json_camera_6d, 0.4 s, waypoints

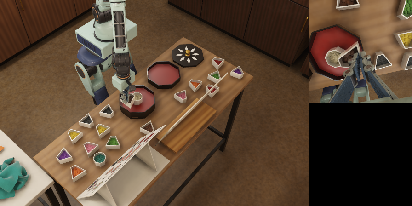R -145 -18 1734, -1 61 79, -66 59 -47, 2. Base. Camera 1479, 1 -62 -78
{"arm": {"position": [-0.145, -0.018, 1.734], "rotation": [0.748, 0.530, -0.398, -0.663, 0.585, -0.466], "gripper": 0.002}, "base": [0.000, 0.000, 0.000]}

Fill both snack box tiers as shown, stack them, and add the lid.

{"arm": {"position": [-0.147, -0.011, 1.742], "rotation": [0.754, 0.526, -0.394, -0.657, 0.590, -0.470], "gripper": 0.000}, "base": [0.000, 0.000, 0.000]}
